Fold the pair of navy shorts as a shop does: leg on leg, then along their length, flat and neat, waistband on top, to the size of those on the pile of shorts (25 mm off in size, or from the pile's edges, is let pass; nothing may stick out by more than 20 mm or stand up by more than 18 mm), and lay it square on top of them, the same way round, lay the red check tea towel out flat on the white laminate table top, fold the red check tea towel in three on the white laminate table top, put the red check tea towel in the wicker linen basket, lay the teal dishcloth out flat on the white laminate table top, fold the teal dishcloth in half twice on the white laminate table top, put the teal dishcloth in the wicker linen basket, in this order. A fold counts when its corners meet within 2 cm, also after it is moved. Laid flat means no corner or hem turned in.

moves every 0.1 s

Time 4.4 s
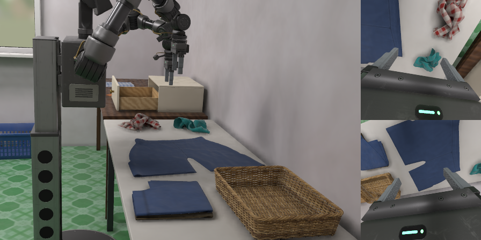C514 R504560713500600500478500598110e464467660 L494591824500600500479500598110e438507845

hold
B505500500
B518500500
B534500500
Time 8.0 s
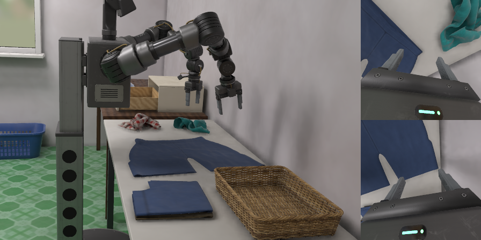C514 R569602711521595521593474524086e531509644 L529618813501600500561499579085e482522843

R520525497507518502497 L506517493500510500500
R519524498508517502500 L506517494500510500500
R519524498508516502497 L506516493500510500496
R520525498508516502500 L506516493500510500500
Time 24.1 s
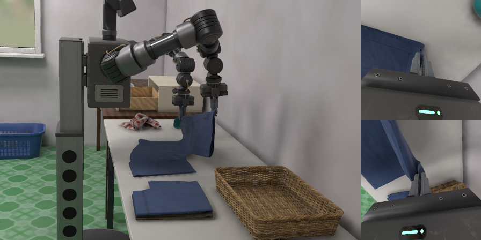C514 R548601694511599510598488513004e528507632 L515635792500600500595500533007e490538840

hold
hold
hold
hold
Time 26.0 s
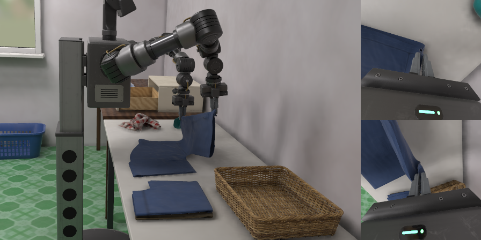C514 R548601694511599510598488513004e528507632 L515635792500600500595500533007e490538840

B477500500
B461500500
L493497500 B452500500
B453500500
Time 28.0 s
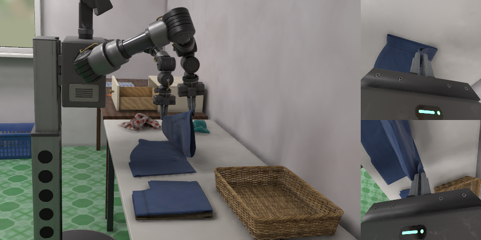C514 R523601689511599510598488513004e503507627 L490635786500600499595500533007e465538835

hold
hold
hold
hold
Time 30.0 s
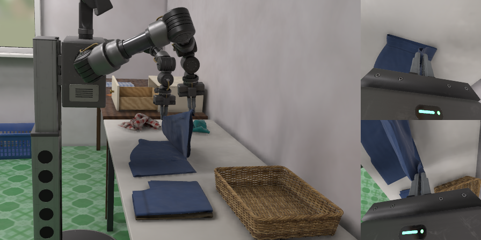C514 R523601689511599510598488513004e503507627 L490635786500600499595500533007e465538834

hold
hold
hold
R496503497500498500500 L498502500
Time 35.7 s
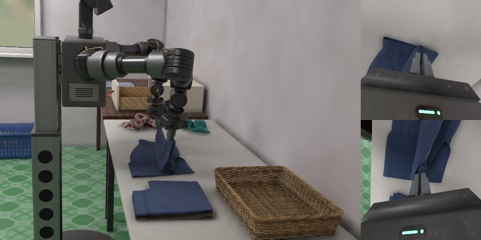C514 R502630678489596526578492563004e506538604 L486646781511599505594488533006e470547830

R521481508497510498500 L512491504499500502500
R520480508497511498500 L512492504499500502500
R521479508497511497500 L512491503499500502500
R521478508497511497500 L513490503499500502500
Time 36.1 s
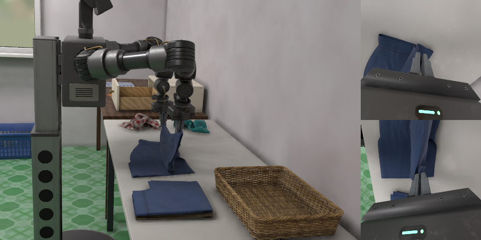C514 R511622681496597523586492550004e507532609 L491642782508600503594491533006e469544831

R520477508497510498500e500479515 L513490504500500502500
R520476508497511498500 L513491504500500502500
R519477508496511497500 L513491503499500502500
R519478508496511497500 L514491503499500502500e501490497
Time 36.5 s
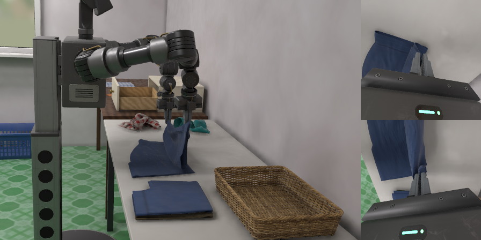C514 R520612684502598518593491536004e507523615 L497638784505600502594494533006e469541830

R519481507497511498500 L513492504499500502500
R519484506497511498500 L512493504499500502500
R518487506497510498500 L512494503499500502500
R517489507497510497500 L512496503500500502500
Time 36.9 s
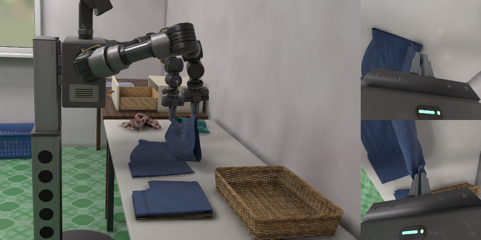C514 R528605687507599513597490522004e507518622 L503635785502600501594498533006e470538829

R517493505497510497500 L511498503500500502500
R516497505498507498500 L510499503
R515499505499504500500 L509500503
R514500505500503500500 L509501502
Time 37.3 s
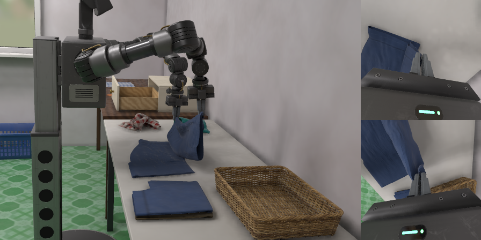C514 R535603690510599509599489512004e508517628 L507635787500600501594500533006e471538827

R513500504500503500500 L509501502
R512500504 L509502502
R512500504500502500500 L508502502
R511501504500502500500 L507503502
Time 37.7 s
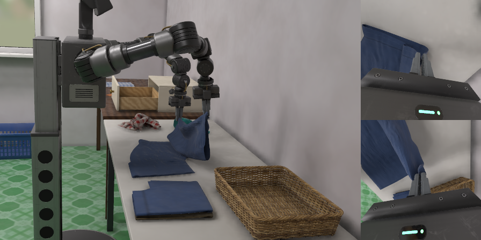C514 R540603691510599509599489508004e509518631 L511636787500600501594500533006e472539826

R510501503500502500500 L507503502
R508501503501502500500 L506503502
R508501502 L505503502
R507500502500502499500 L504503501
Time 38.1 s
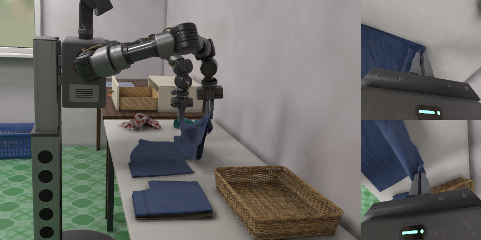C514 R544604693510599509599489506004e510519633 L514637788500600501594500533006e473540824

R506500502 L504503501
R505501502500501500500 L504503501
R505501502 L503502501
hold
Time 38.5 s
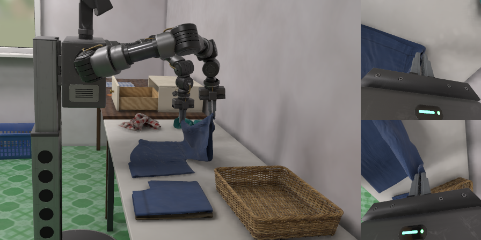C514 R547604693511599509599489504004e510520635 L515638789500600501594500533006e474541824

hold
hold
hold
hold
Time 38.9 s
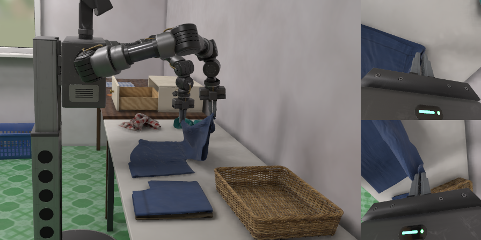C514 R547604693511599509599489504004e510520635 L515638788500600501594500533006e474541824

L500500500
hold
hold
hold
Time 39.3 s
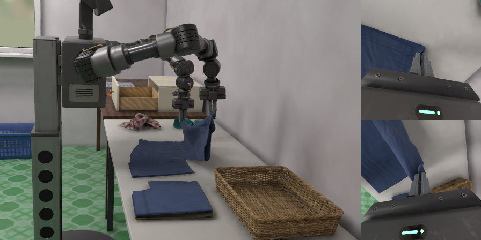C514 R547604693511599509599489504004e510520635 L516638788500600501594500533006e474541824

hold
hold
hold
hold
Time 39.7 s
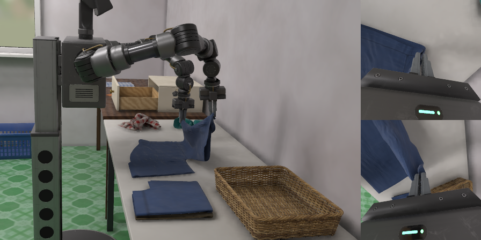C514 R547604693511599509599489504004e510520635 L516638788500600501594500533006e474541823

hold
hold
hold
hold
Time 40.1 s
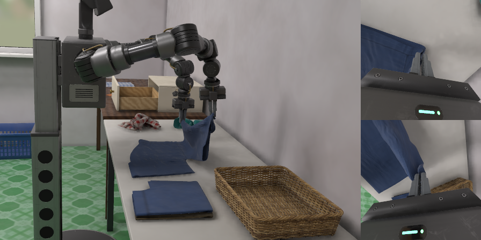C514 R547604693511599509599489504004e510520635 L516638788500600501594500533006e474541823

hold
R498500499 L498499501
R496500498 L496499502
R494500498500499500500 L494499503
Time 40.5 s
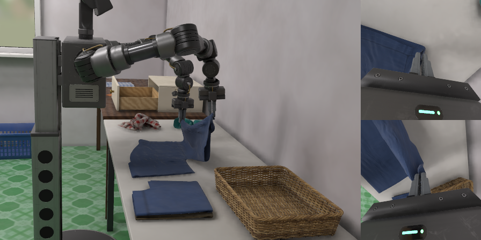C514 R546605693511599509599489504004e510520635 L515638789500600501594500533006e473541824

R493500497500498500500 L493499503
R492500497499498500500 L492499504
R491501497499498500500 L491499504
R489502496500497500500 L490499504
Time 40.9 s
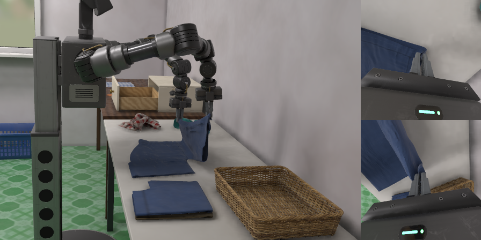C514 R542605692510599509599489508004e510520633 L511638791500600501594499533006e471541827

R489503495500497500500e498497492 L490500504
R488504495500497500500 L490500502
R487505495499497500500 L490500500
R487506495500496500500 L491500500
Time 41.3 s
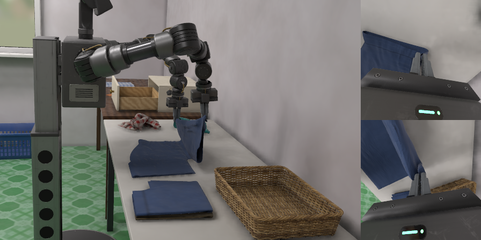C514 R537607690510599509599489513004e509519629 L507638791500600501594499533006e469541830

R487507495501496501500 L491501499
R486509495501495501500 L491503498
R486511494501495501500 L491504497e499499501
R486513494502495501500 L491505497
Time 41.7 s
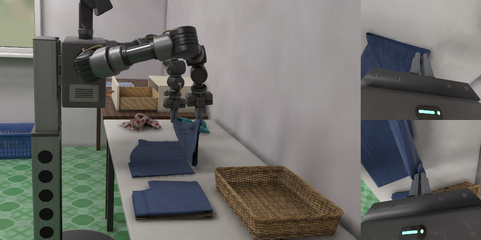C514 R531611688508599512598490519004e509522625 L503639790500600501594499533006e469541831

R485514495502495501500 L491505497
R485514494501495501500 L491506498
R486513495501494501500 L492505498
R487512495501494501500 L492505498500500499500
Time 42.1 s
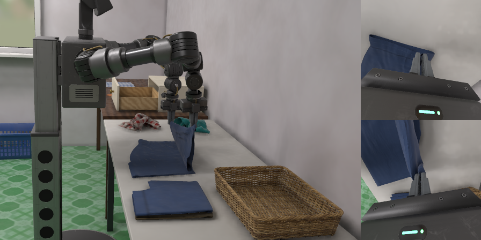C514 R526617686506599514596490526004e509526620 L500641789500600501594500533006e468542832

R487511495501495501500 L493504497500500498500
R488510495502495502500 L493504497501500498500
R489510495502495502500 L494504498501500497500
R489510495501495501500 L494505498501500497500
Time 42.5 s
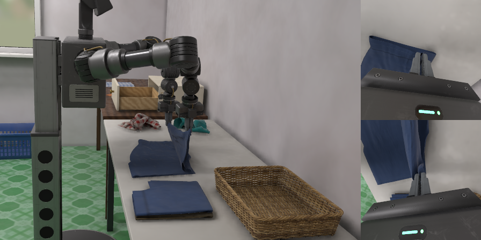C514 R520622684503598518594491534004e509530616 L497644788504600502594495534006e468544833

R490509496501495501500 L494504498501500498500
R492507497501496501500 L494504498501500498500
R493507497501497501500 L496503498
R494506497500497500500 L496502498501500499500
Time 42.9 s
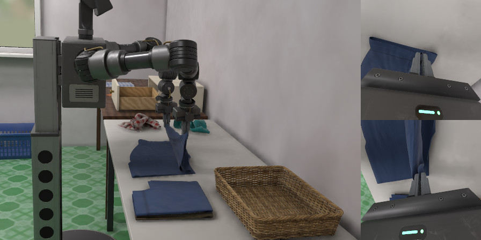C514 R517625683501598519592492538004e509533614 L495645787507600503594493533006e468545833

R495504498500497500500 L497502499
hold
R499500500
hold
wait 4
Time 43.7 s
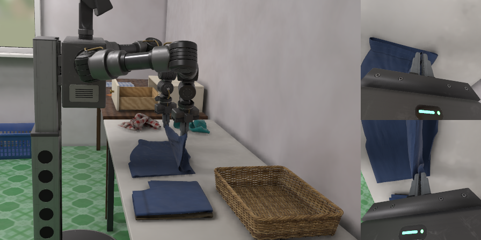C514 R516626683500598519591492540004e509533613 L494646787507600503594492533006e468546833

R500500500500500500500
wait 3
R504494501499502500500 L501499500
R508488503499504499500e500488506 L502498501
R511485505498506499500 L502498502499500501500
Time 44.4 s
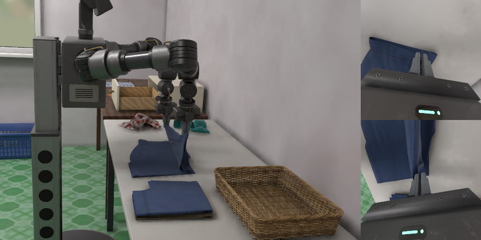C514 R518624683501598519592492538004e509531614 L495645787507600503594492533006e468545833

R512485505498506499500 L502498502499500502500
R512485505498506498500 L502498502499500502500
R513484505498506498500 L503497501
R514485505498507498500 L503498501500500502500
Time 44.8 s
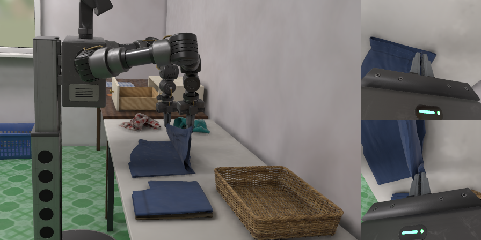C514 R522618685505599516595491530004e509526618 L496645788505600502594495533006e468545833

R514485505498507498500 L503498501500500502500
R514487504497507499500 L502498501499500502500
R514488505497508499500 L502498502499500502500
R514490505498508498500 L502498502499500502500
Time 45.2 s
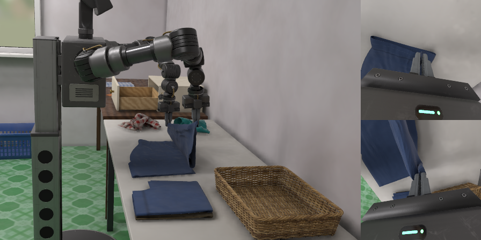C514 R529612687508599512598490519004e509523624 L497644788502600501594498533006e468544833

R515492504498507498500 L502498501
R516494503 L501499501500500501500
R517494504 L502499501
R517495505
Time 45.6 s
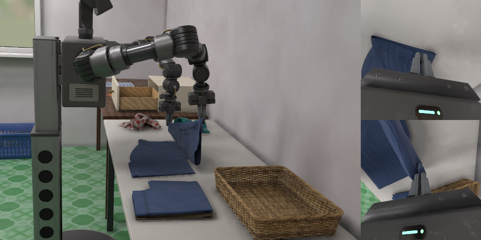C514 R536609689510599509599489513004e510521628 L498643789500600500594500533006e468544832

R516496505 L502499501
R514497504 L501499502
R511497503
R505499501
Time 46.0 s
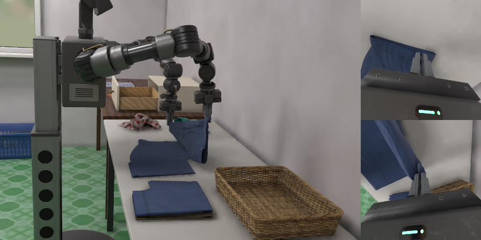C514 R542608691510599509599489513004e510521631 L499643789500600500594500533006e468544832

R500502499
R495507497 L498501500
R492510496 L498502499
R490512496 L497503499
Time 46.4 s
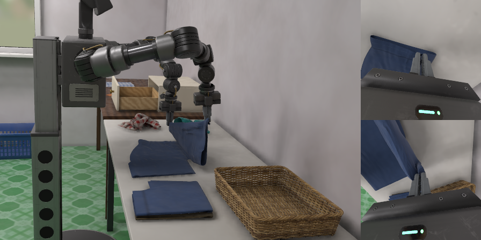C514 R541610691510599509598489513004e511522630 L498643789500600500594500533006e468544832

R489513495e500504495 L497502499
R488513495500499500500 L497502499500500499500
R487512495501497501500 L497502498501500498500
R485513495501495501500 L496502498501500497500
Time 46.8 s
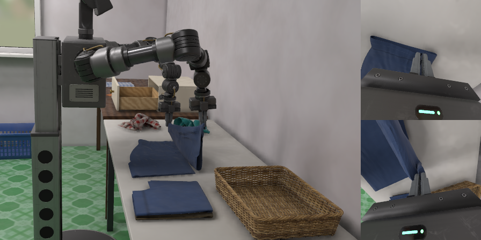C514 R536616689510599510598489515004e511525628 L497644788501600501594499533006e468545832

R484514494502494501500 L495502498501500497500
R483513494502494501500 L495503498501500497500
R482512494502494501500 L494503497501500497500
R482513494501494502500 L494503497501500497500
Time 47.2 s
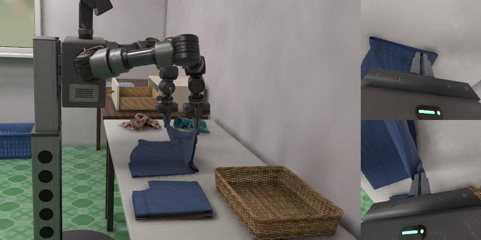C514 R529622686508599513597490523004e511529622 L495645787506600502594494533006e468546833

R484513494501494502500 L494503498501500498500
R485512494502494501500 L495504498501500498500
R485512495502494501500 L495504497501500498500
R485511495502494501500 L494503497501500498500
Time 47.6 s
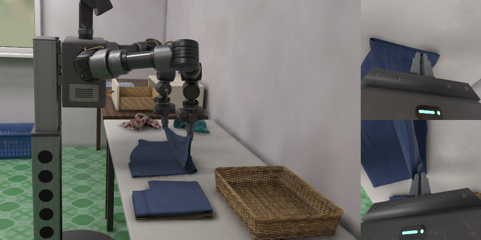C514 R523627684505599516595490531004e510533618 L493647786509600503594490533006e468547833

R486511495501495501500 L494503497
R486511495501495501500 L495504497500500498500
R488510495501495502500 L495504497e502502498
R488510495502495502500 L494504498501500499500e503500496
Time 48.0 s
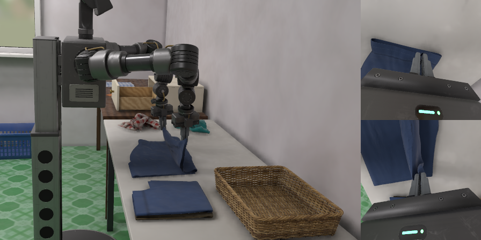C514 R516632682501598518592492538004e510537614 L491649785512599504593488533006e468549832

R488510495502495501500e498506493 L495503498501500499500
R489509495501495501500 L495503497501500499500
R491506497501496501500 L496502498
R494505498 L496503499500500499500
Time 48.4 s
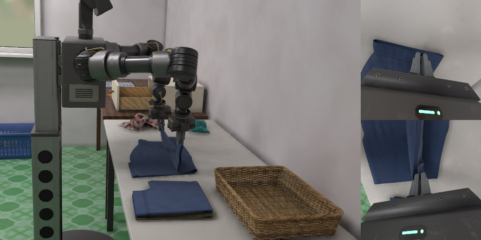C514 R512636680498598521589492544004e509539612 L489650784513599505593486533006e469549831

R498502499500499500500
L500500500
hold
hold
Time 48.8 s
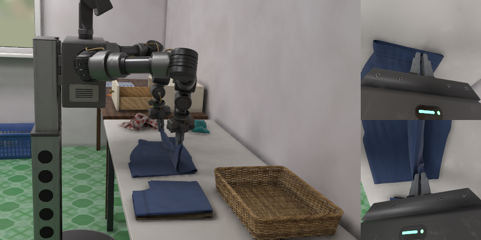C514 R511636680498598521589492545004e509540611 L488650784514599505593485533006e469549831

hold
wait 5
R497502499501498500500 L498501499
R494504498501496501500 L497502499500501499500
R492506497501495501500 L496503498501501498500
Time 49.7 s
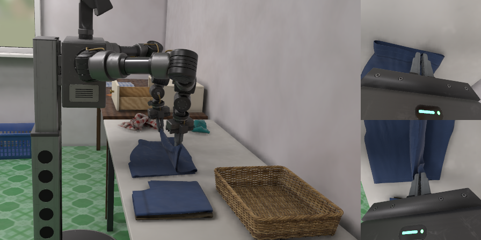C514 R510637680497598521588492547004e509541611 L488651784514599505593485533006e469550831

R491507497502495501500 L496503498
R490508496502494501500 L495503497501501498500
R489509495502493502500 L495503497
R487510495502492502500 L494504496500501498500
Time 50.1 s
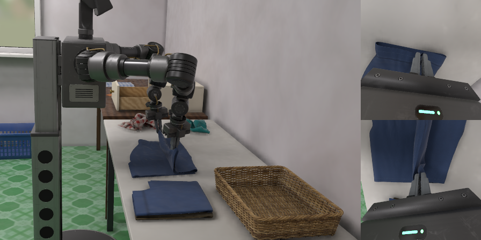C514 R505641678493597524583492556004e508544608 L486652782517598506593482531006e470552830

R486511495502491502500 L494504496500501498500
R485511494502491502500 L494504496501501497500
R484511494503491502500 L494505497501501497500
R484511494503490502500 L493505496501501497500
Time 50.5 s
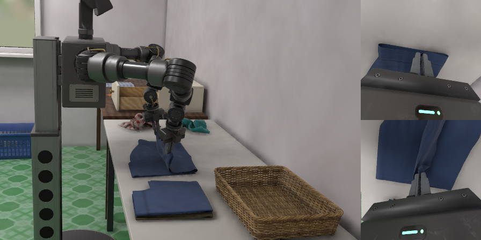C514 R499646676487596526575492566004e507549604 L483655781521597507593478530006e471554828

R484512493503490502500 L493505496501501497500
R483512493503490502500 L492505496501501497500
R483512493503490502500 L492505496501501498500
R482512493503490502500e497509495 L492505495501501498500
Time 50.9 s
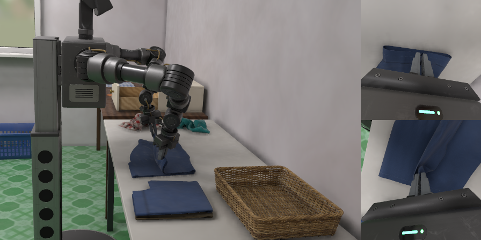C514 R492652673480594528565491576004e505554601 L480657779525596508592474528006e473557825

R482512493502490502500e498508497 L492505495501501498500
R482511493502490502500e498508497 L493505496501500497500
R483510493503491502500e497508496 L493504496501500497500
R484508493502492502500 L493504496
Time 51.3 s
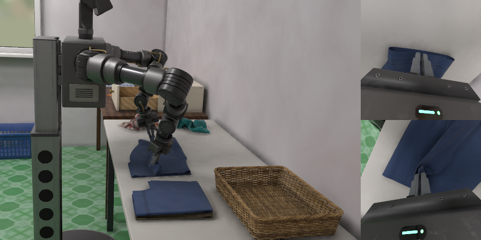C514 R484656671474592529554489583004e504557599 L477659777529595509591470527006e475561821

R485506493502493502500 L494503497501500499500
R485505494501494501500 L494503498
R486504495501496501500 L494502497
R488503495500497501500 L495501498
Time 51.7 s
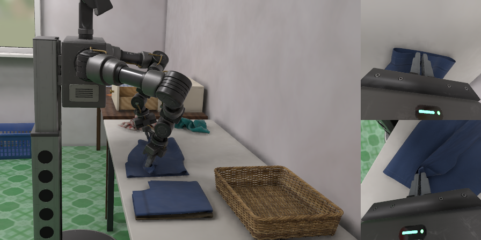C514 R479658669471591529549488587004e502560597 L475660776529595509591469527006e477562817

R489503495500497501500 L496501499
R490503496500497500500 L496501499
R492502496500498500500e497505496 L497501499
R496501497e497505496
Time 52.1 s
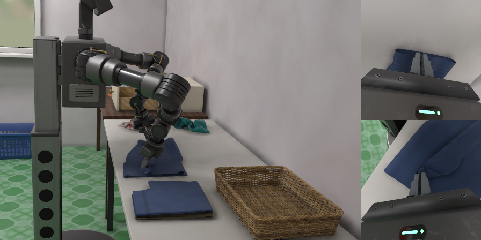C514 R475659667470591529546487588004e501562596 L473660775529595509591469527006e478563815

hold
hold
hold
R499500498499499500510 L499499500500500500504
R499500497499499500516 L498498500500500500514
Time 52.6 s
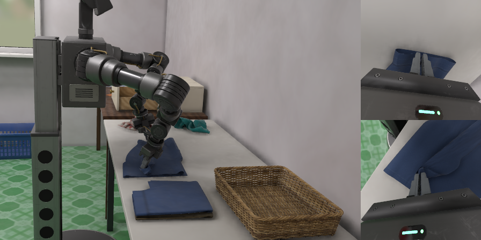C514 R475659667469591529545487588006e501562595 L473660775529595509591469527006e478563815

R499500496 L497498500
R500499497499500500511 L498498499500500500511
R500498498 L498498499
R499498498500500500510 L498498499500500500510
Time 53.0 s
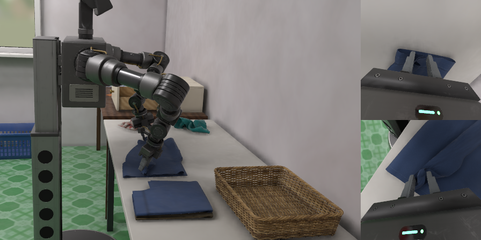C514 R474659666469591528545488589030e500562595 L472660775529595509591469527030e479563814

R499499498 L498498499
R499499498500500500510 L498497499500500500510
R499499498 L498497500
L498498500
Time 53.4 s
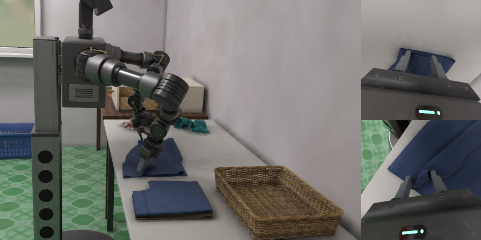C514 R474658665469591528545488589050e500562594 L471658775529595509591469527050e479562813

hold
hold
hold
R499500499500501501497 L499500499499500501500
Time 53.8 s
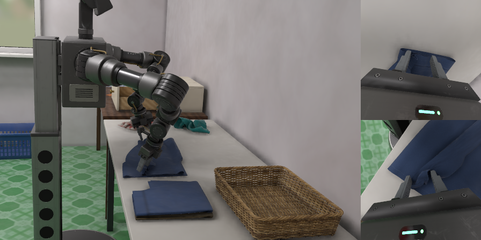C514 R474658665469591528545488589050e500562593 L471658774529595509591469527050e479562813

R499501499499502502500 L498500499499501503497
R499501499498502502500 L497500499499501504497
R498501500498502502500 L498500499499500504500
R497502499498502503500 L497501498499500505500
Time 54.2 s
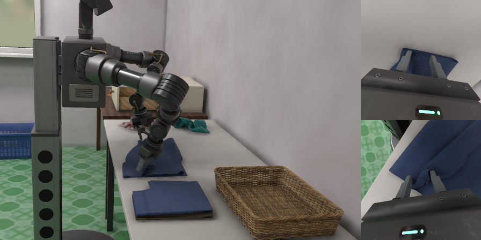C514 R473659665467590527548491587047e500562594 L470658774525597508593474527047e478561816

R496502498498502503497 L496501497498501505500
R496502497497503503508 L496500498498501505500
R496501498497503503500 L495500499498500505500
R495501498497503503500 L495500498498500506500
